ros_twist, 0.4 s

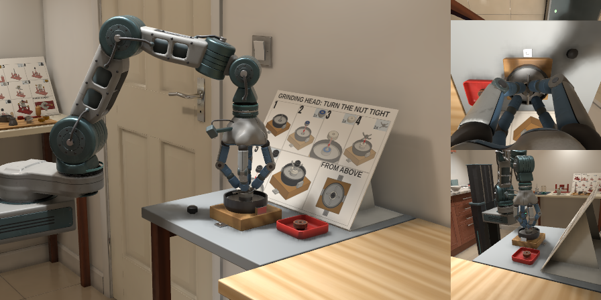R 459 -392 94, 0 0 -100, 65 76 0, 23, tips 0 -13 157, 20 0 154, 0 29 157, -24 0 155. Base. Camera -410 -1645 523, 53 82 -22, 84 -54 0

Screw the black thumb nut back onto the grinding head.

twist: {linear: {x: -0.047, y: 0.076, z: 0.079}, angular: {x: 0.00, y: 0.01, z: 0.08}}
gripper: {position: 0.046}
thumb: {thumb_x: 0.000, thumb_y: -0.019, thumb_z: 0.004}
index: {index_x: 0.009, index_y: 0.000, index_z: 0.005}
middle: {middle_x: 0.000, middle_y: -0.009, middle_z: 0.001}
ring: {ring_x: -0.002, ring_y: 0.000, ring_z: 0.004}
cmd_vel: {linear: {x: 0.000, y: 0.000}, angular: {z: 0.000}}
